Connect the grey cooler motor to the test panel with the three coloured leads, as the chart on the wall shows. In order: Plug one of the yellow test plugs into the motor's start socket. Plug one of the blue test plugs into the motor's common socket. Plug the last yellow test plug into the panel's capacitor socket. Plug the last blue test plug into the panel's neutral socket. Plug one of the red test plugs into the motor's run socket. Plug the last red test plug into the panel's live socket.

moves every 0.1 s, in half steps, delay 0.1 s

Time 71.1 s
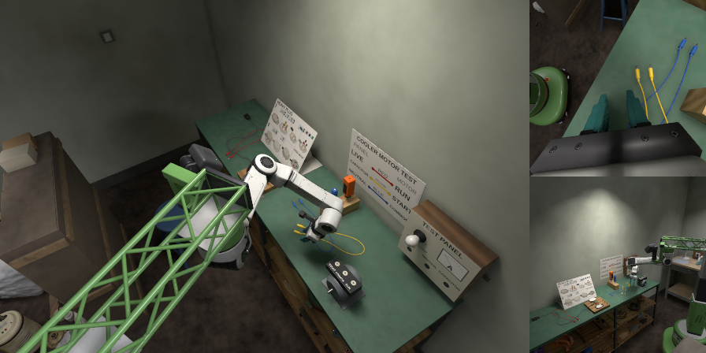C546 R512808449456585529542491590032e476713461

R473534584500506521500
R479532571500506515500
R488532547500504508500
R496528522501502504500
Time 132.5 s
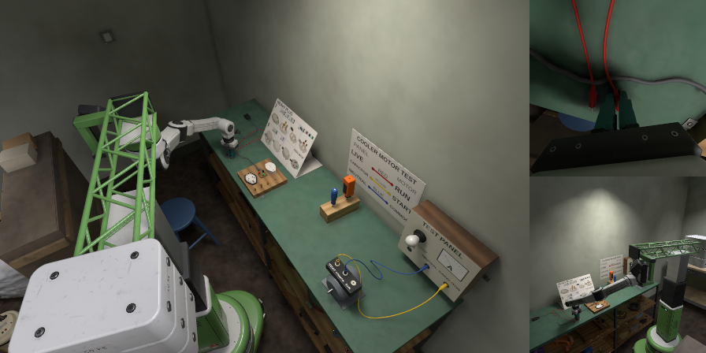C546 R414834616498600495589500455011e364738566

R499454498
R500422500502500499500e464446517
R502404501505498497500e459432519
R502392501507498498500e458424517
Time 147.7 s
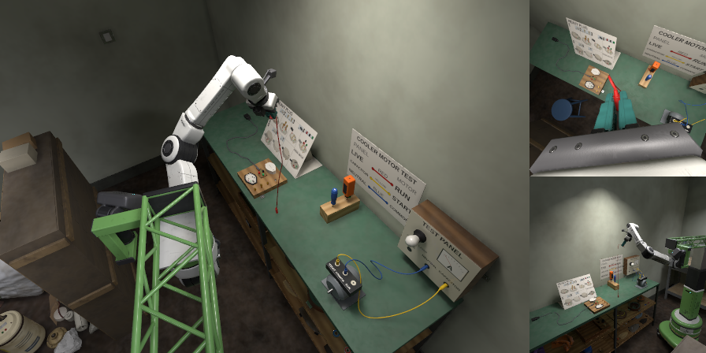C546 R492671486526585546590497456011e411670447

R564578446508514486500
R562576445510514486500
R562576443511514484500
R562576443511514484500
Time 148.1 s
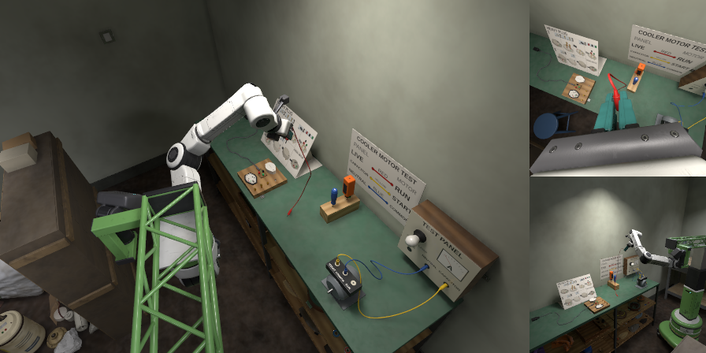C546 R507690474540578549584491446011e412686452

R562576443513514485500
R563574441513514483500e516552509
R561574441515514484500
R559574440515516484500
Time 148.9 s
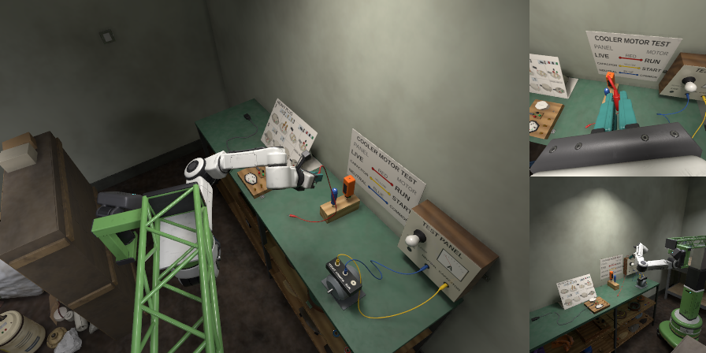C546 R532721449565554553569487429011e423709455

R552572436517512484500
R553572434517510484500
R551572432519510485500
R548572429519508485500
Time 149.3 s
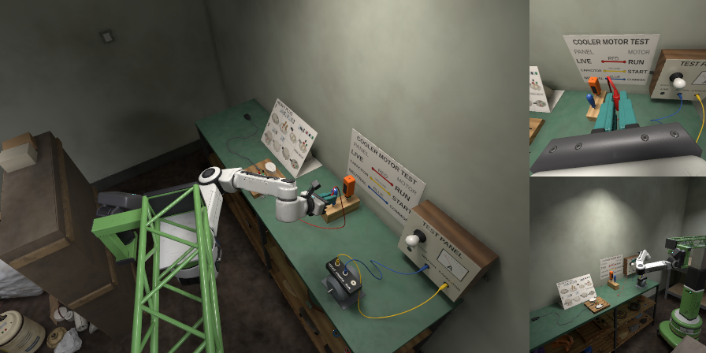C546 R542735437574542553562488423011e431719454

R546570428517508486500e557578475
R544570427517508486500
R540570426517506486500
R535570423517506486500
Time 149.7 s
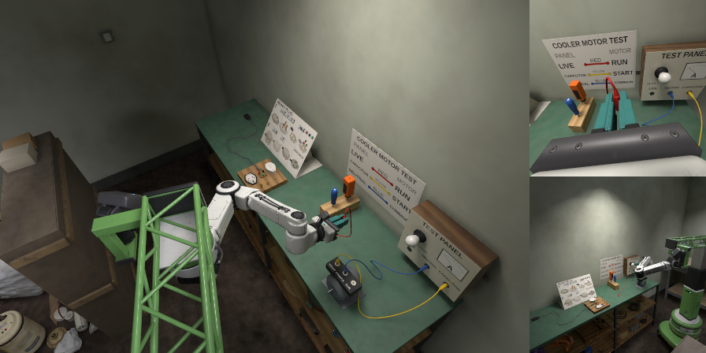C546 R552750423580527553556492418011e443734449

R532570420516504488500
R526570418515504490500
R518568416514504489500
R508568415511504491500
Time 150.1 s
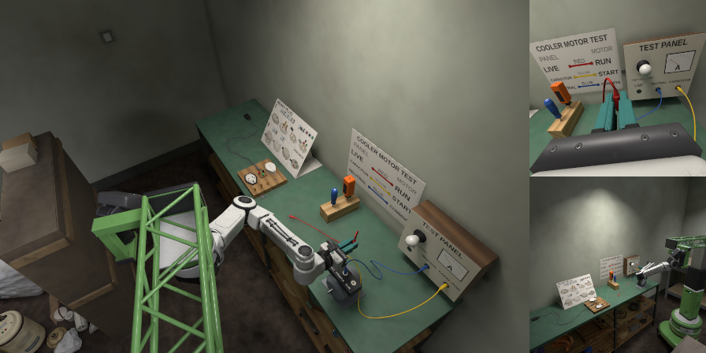C546 R559767404584513552553498415011e457752437

R497570416510502493500
R487570432508502494500
R481568451
R486558475
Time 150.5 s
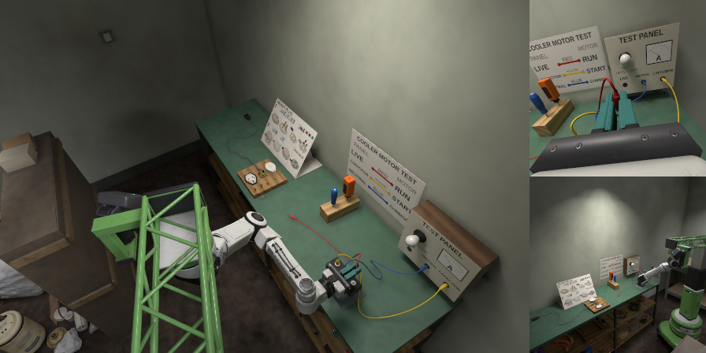C546 R559779389586505551551500414011e461760429

R495544490
R499524498
hold
hold
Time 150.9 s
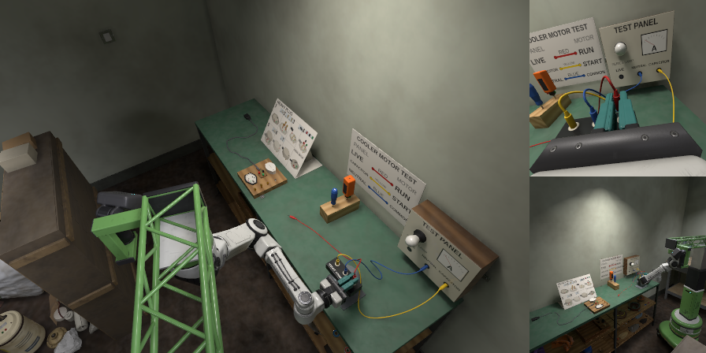C546 R557789386586505551551500414011e461765425

hold
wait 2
R502500501
R502500499
hold
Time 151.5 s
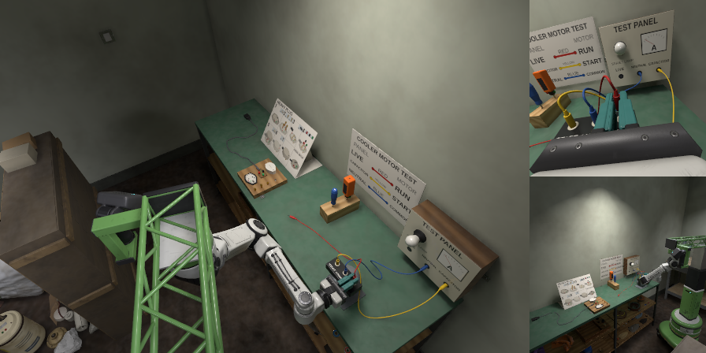C546 R557789386586505551551500414011e461765425

hold
hold
R499504502501500498500
R498508501
R498510501
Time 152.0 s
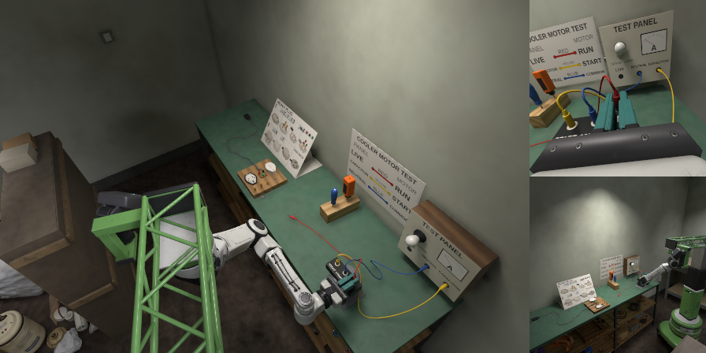C546 R557790386586504551551500414011e461765425

R500508500
R500506500
R500508500
R500510500
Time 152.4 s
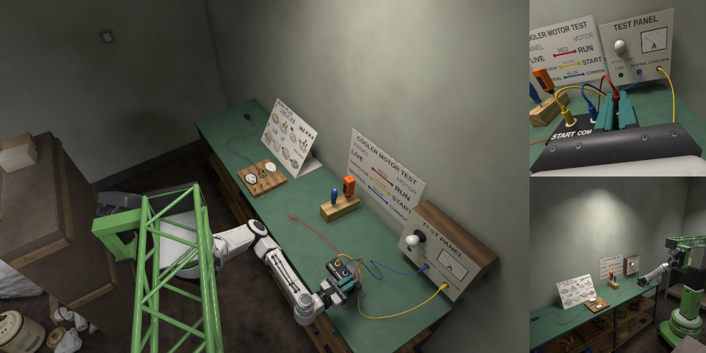C546 R557791386586504551551500414011e461766425

R500512500
R500516500
R500522500499500502500
R500522500
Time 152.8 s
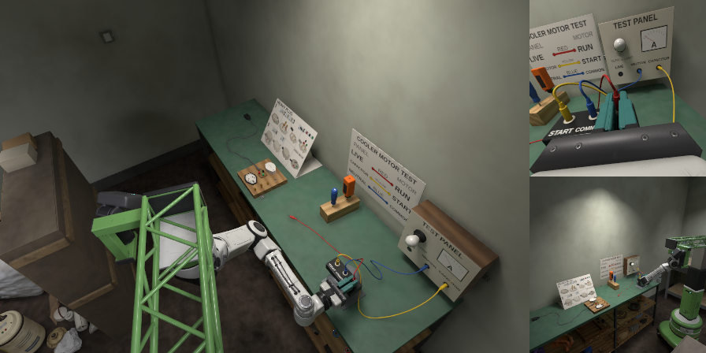C546 R557793386586503551551500414011e461766424

R500524500499500504500
R500518500
hold
R500506500e506496502
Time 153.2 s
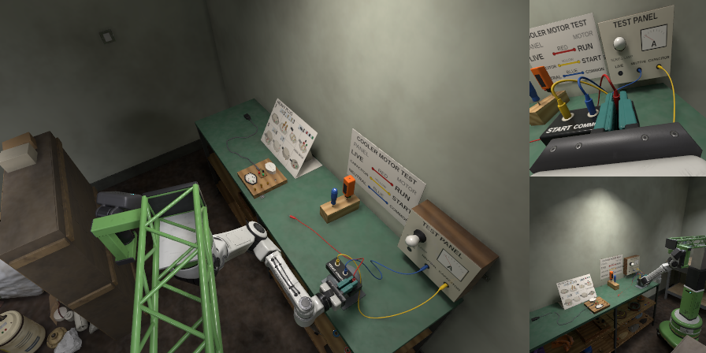C546 R557795386586502551551500414011e460767424

R500498500499500504500
R500496500499500502500
hold
hold
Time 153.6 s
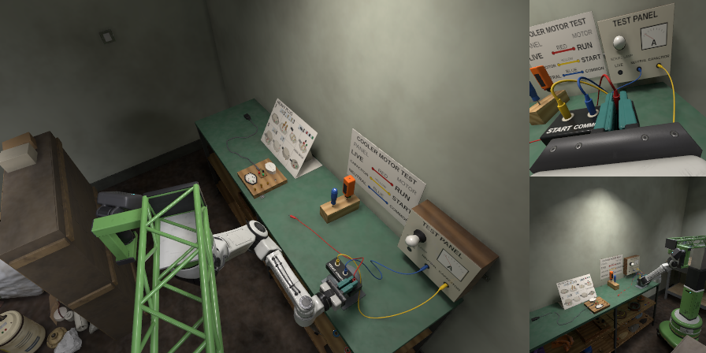C546 R557795386586504551551500414011e461766424

hold
R500496500501500498510
hold
hold
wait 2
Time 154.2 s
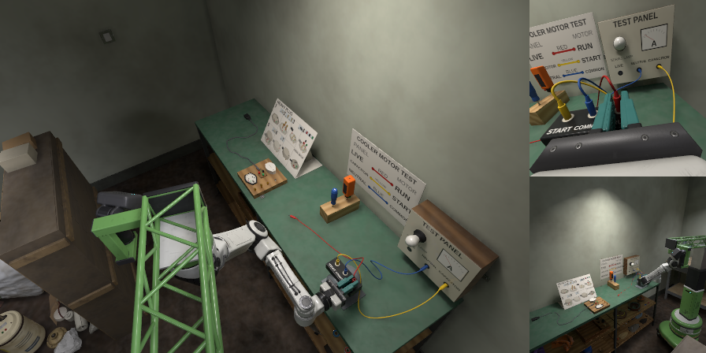C546 R557794386586503551551500414020e461766424

hold
hold
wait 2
R481500488
R461496484
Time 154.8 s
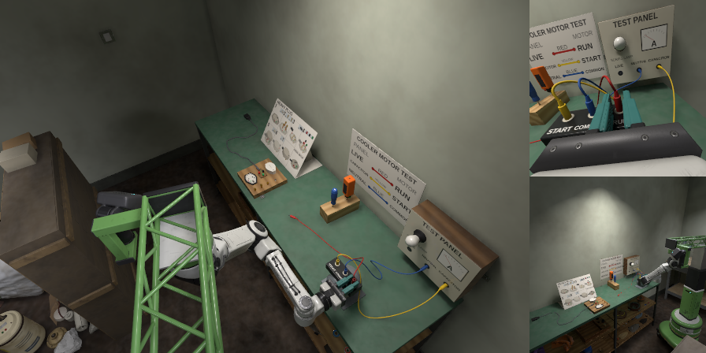C546 R557794386586503551551500414021e461766424

R445486509
R440474547500500500511
R440468576
R440468591
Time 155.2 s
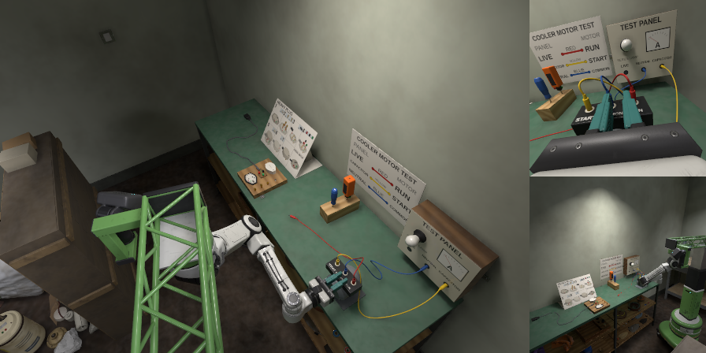C546 R545791390586504551551500414021e455764429

R442470598
R444472598e430420561
R446474599e430416553
R448478599499498502500e426416545
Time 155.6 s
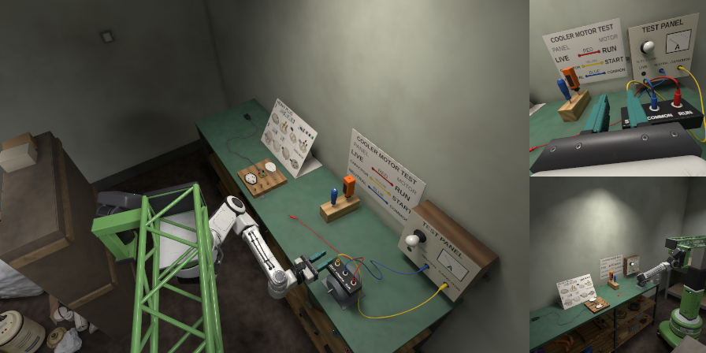C546 R533785410586504551551500414032e440749443

R449484598488494505500e425420534
R455490591476492510500
R462494581469488512500
R467500572469484514500
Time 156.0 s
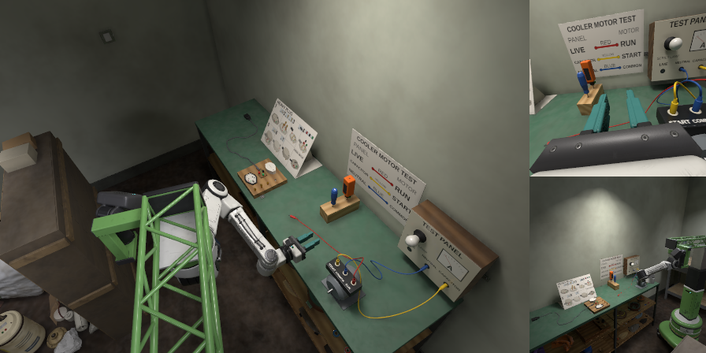C546 R523782430584513553554493416032e425731451

R469502564467482513500
R470504560467480513500
R473506557469480514500
R476508553471478514500e491446508
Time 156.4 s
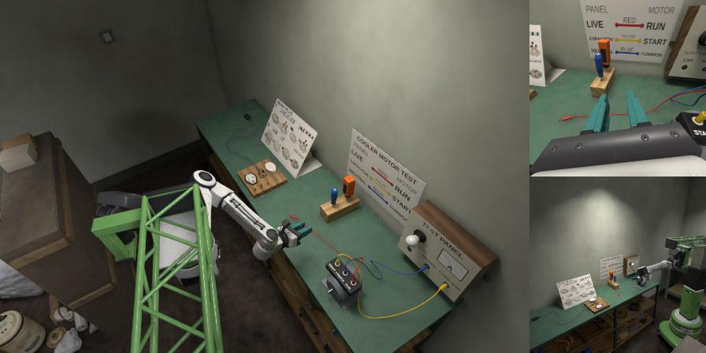C546 R516783443574534558566480428032e416719453

R477508552471476514500e501450504
R477508550471474512500
R477510550473472513500
R478512548475470514500
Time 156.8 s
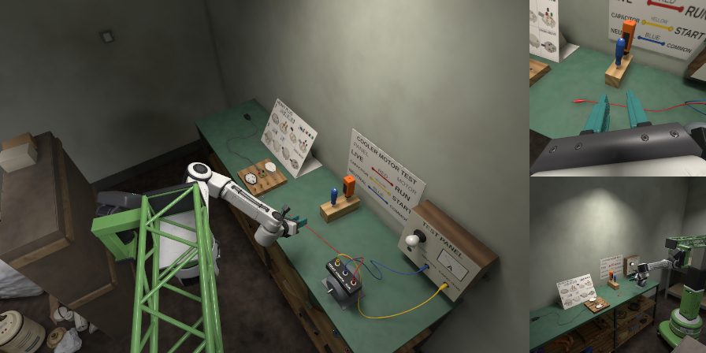C546 R511784454560552561579473445032e415709454

R480512546478470512500
R480514546480468513500
R480516546482466513500
R482518547482466511500
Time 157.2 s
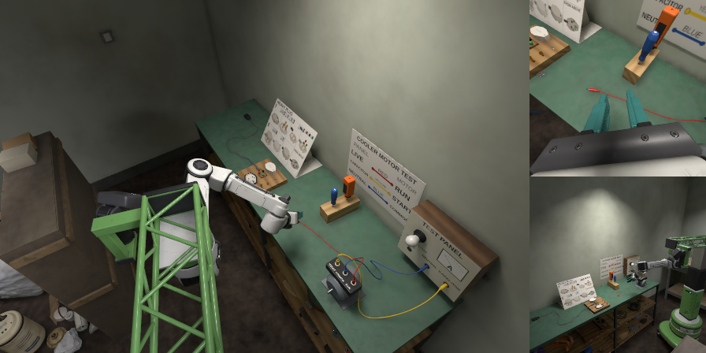C546 R507787464540567563592474469032e417705454

R483520545484466512500
R483520545488464513500
R483522543490462512500
R486526542492462512500
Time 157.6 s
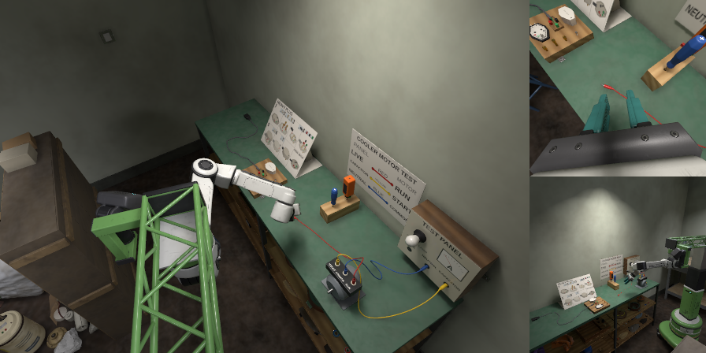C546 R504791474518576563598480496032e422706455

R488528542494462513500e546524501
R490530541496462513500e554524499
R491534539499462512500
R494538536500462513500
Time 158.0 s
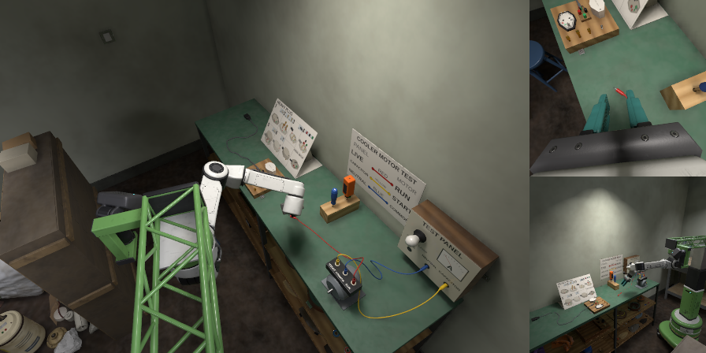C546 R501798482494579561597490524032e431711455

R498542535504462514500
R501548532507464512500
R504554528509464513500
R505558524509464513500
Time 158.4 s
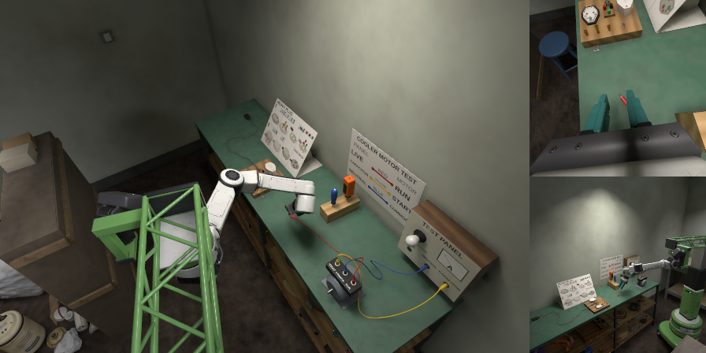C546 R500807490470576558587497549032e444720453

R510562517511468514500
R509562513511474512500
R507554506508482507500
R501540502505490504500
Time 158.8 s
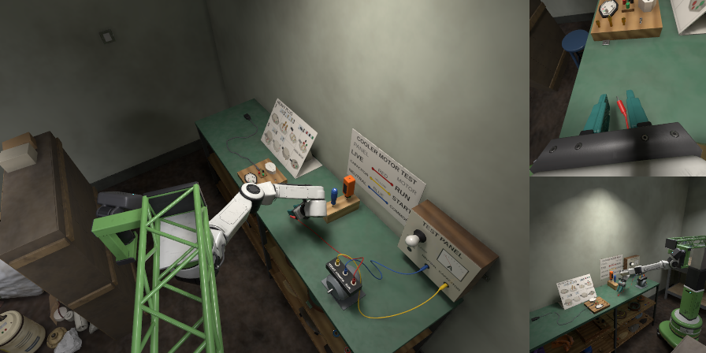C546 R502820493451568554574500567032e462733445

R500522500
hold
hold
hold
R502508501500500500497
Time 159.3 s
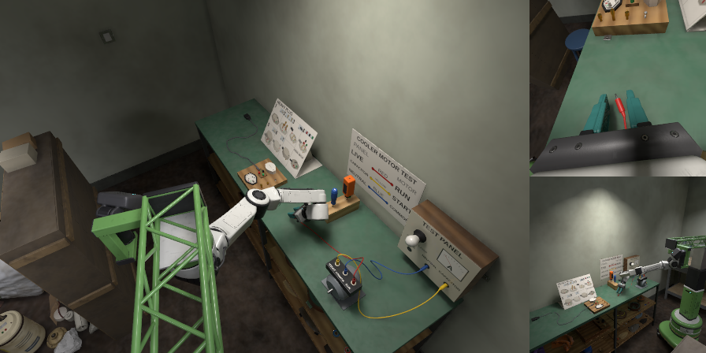C546 R502824493449567554572500569032e467738441

R502518501
R502526501
R499528502e517514484
R500524500
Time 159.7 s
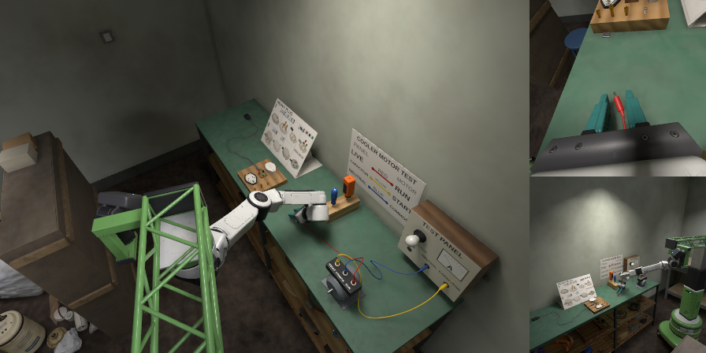C546 R502828493449567554572500569029e469740439

R501516498
R500512500
R500508500
hold
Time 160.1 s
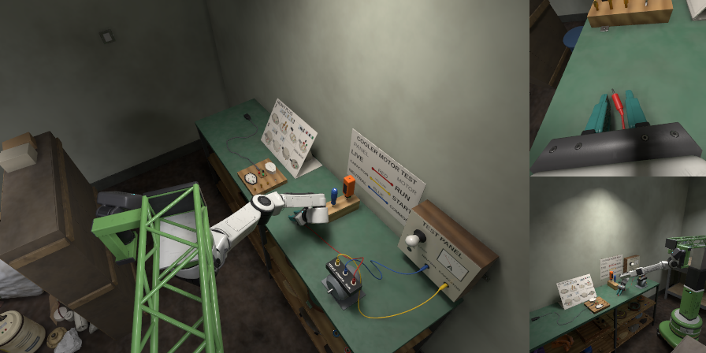C546 R502832493449567554572500569029e471742437

hold
hold
R500504500500500500471
hold
hold
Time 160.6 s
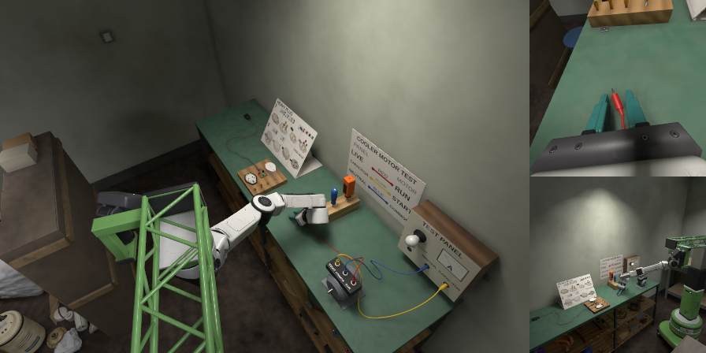C546 R502832493448567554572500569029e471742436

hold
hold
hold
hold
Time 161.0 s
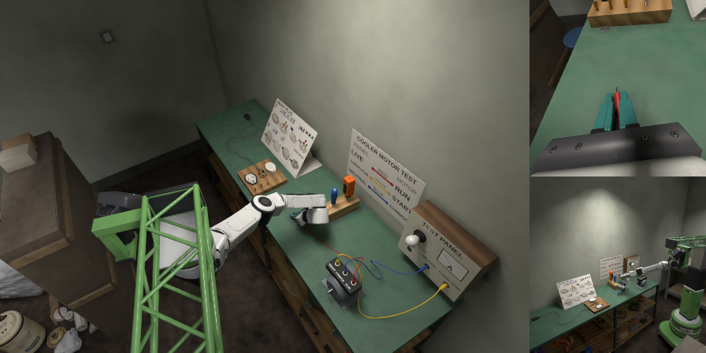C546 R502832493448567554572500569012e472742436

hold
R500482500
R505462497497504497500
R522440488491510495500
R545436474485516494500
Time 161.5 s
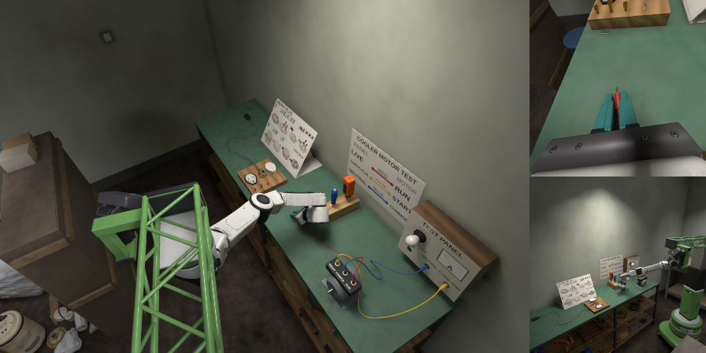C546 R503827493451568554574500567012e467737441

R566440461480520490500
R576452453478524489500e502460513
R581464451479528488500
R581472451481530488500
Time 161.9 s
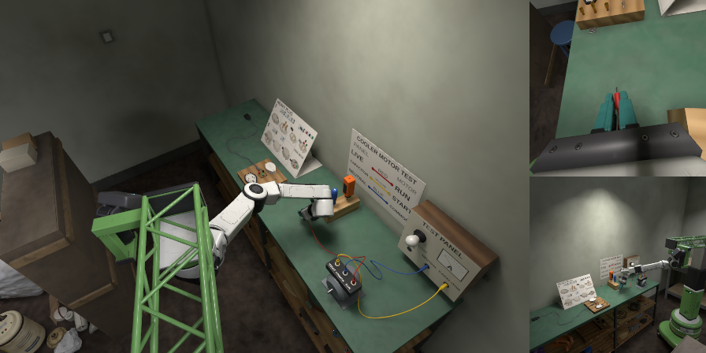C546 R515816486462577551582503557012e466731444

R576478455481530486500
R573482457481532486500
R569484458484532485500
R569486458486532483500
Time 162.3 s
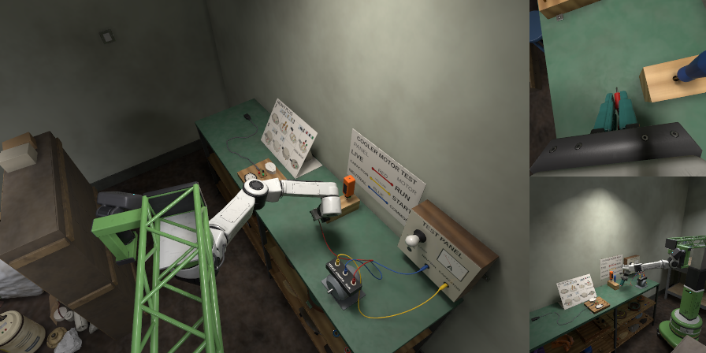C546 R531812476480587546593501537012e467728444

R569486458488532484500e502492501
R566488459490534485500
R566486459490534483500
R564488458492532483500
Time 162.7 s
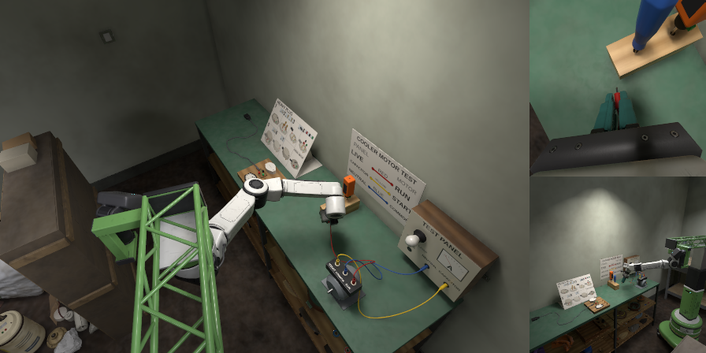C546 R545809468500591540599493514012e467726444

R564488458495532482500
R565490456495534482500
R564490458497534480500
R565490456497534480500e506506495
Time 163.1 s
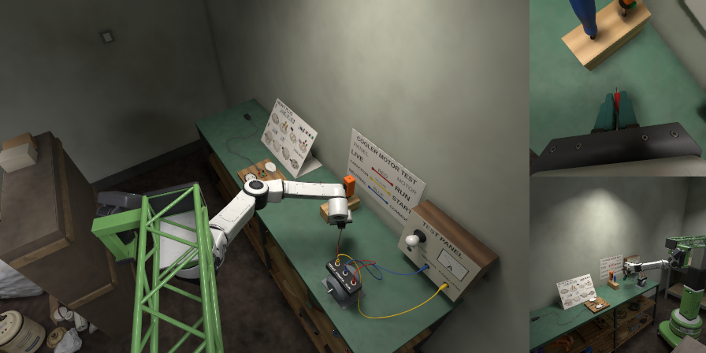C546 R559806459521592534598481491012e468728444

R565488454500532479500e508506494
R563488454502532480500e509510492
R564490452504532478500e511514491
R565490454505532476500e514514489
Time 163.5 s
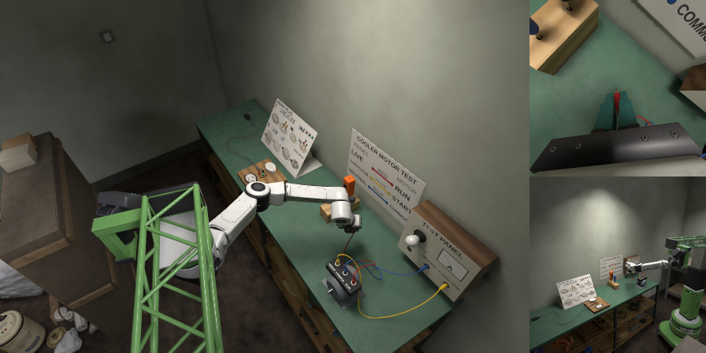C546 R573804450540588526590468469012e470730442

R568492451507530477500
R570490447509530478500
R571490444509528476500
R573490442509528476500
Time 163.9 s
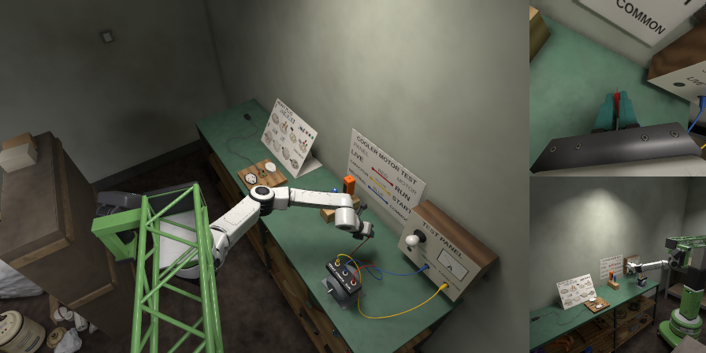C546 R587802440559579519574457448012e474733439

R575494434511526476500
R577494429514524475500
R569498428512520479500
R556504435509516482500
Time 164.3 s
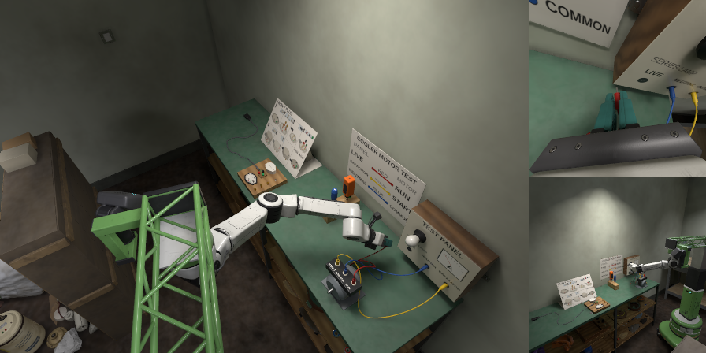C546 R603801426574566512555451432012e481736433

R539506459505510489500
R523506484504506493500
R511502499
hold
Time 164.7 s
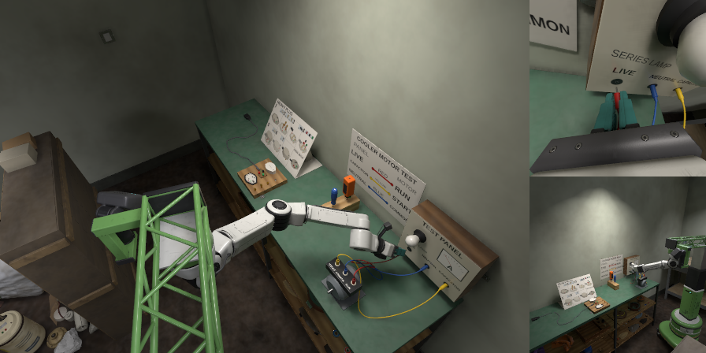C546 R612802417581558509544450426012e488739427

hold
hold
hold
R505500504501500498500
R511500505501502496500
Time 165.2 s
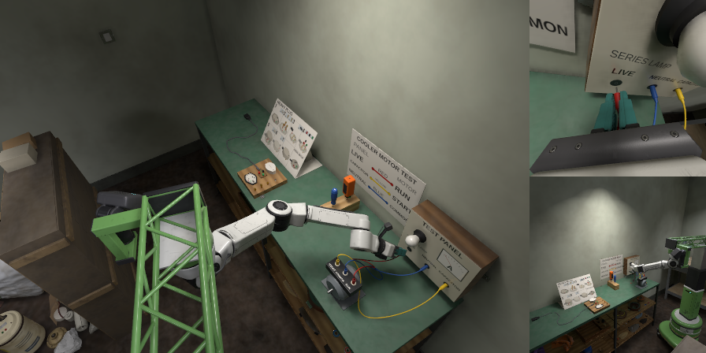C546 R612802417581558509544450425012e488739426

R511502505
R507500504
R505500504
R508500502
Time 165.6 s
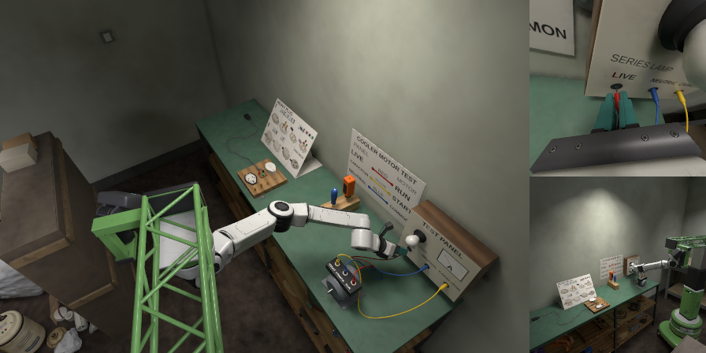C546 R614802418582557508542450425012e490739425

R509500505
R510498507
R514498508
R518498511502498499500
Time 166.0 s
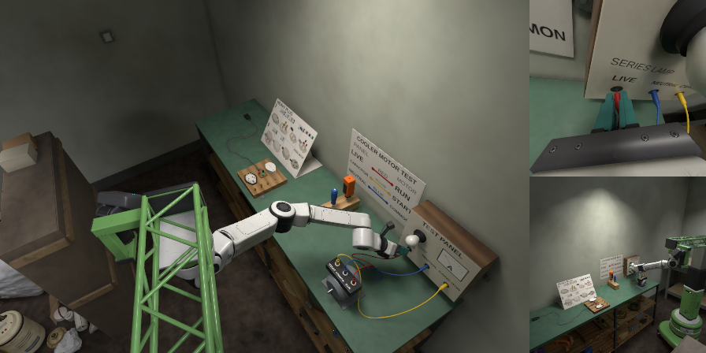C546 R615802419582557508542450425012e491738424

R518496511
R521496514
hold
R512496510
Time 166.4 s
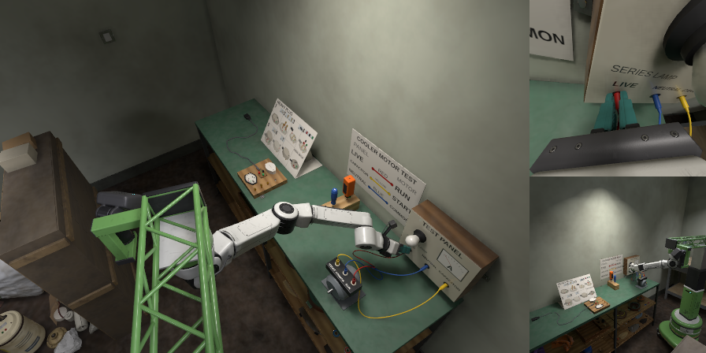C546 R617802420581557508543450424012e494737422

R505498506
R498498499501498498500
R496498499
hold
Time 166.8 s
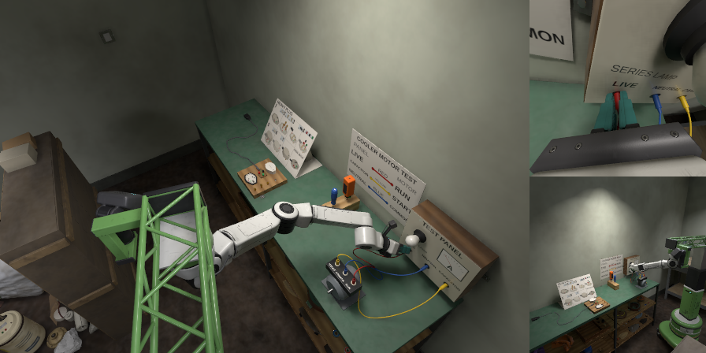C546 R617802420582557508543450425012e493737422

hold
hold
hold
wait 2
R496498499500502500510
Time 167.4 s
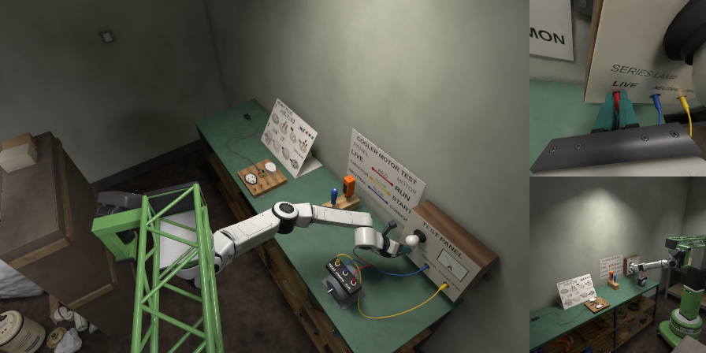C546 R617802420582557509543450425012e493737422

hold
R496498499500500500500
hold
hold
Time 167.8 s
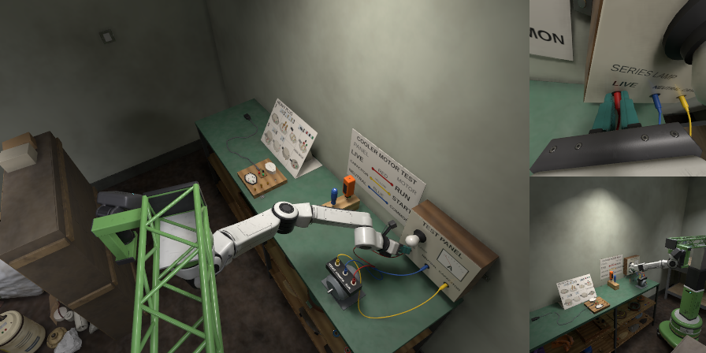C546 R617802420582557508542450424020e493737422

R500500500
hold
hold
hold
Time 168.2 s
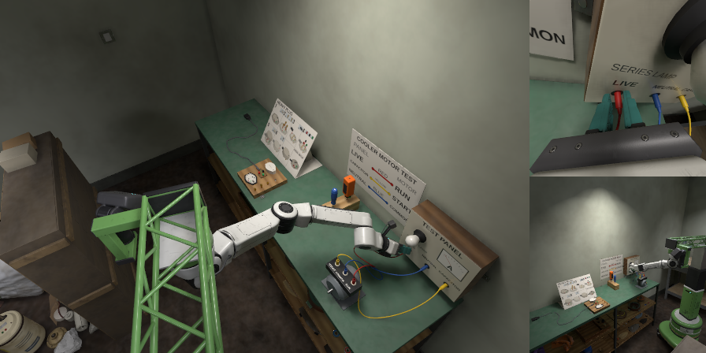C546 R617802420582557508542450424022e493737422

hold
hold
hold
hold
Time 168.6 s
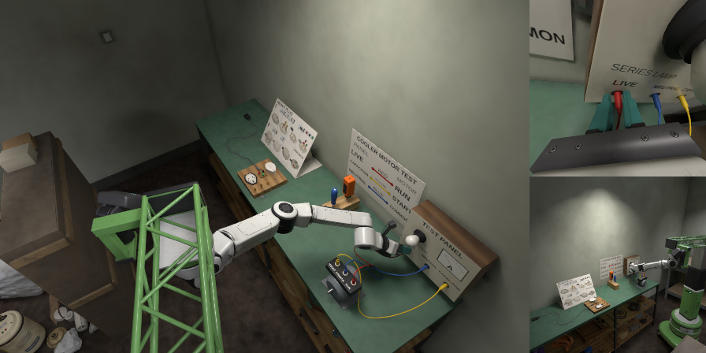C546 R617802420582557508542450424022e493737422

hold
R498498499
R486490498
R470478495
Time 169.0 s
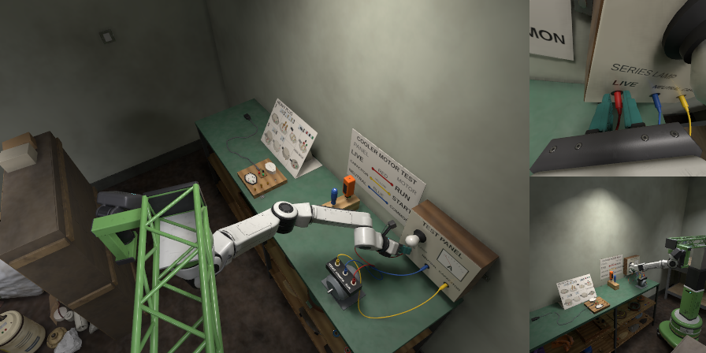C546 R617802420582557508542450424022e493737423

R453462490e452490551
R442450485e443490554
R435438479
R435432473500500500529
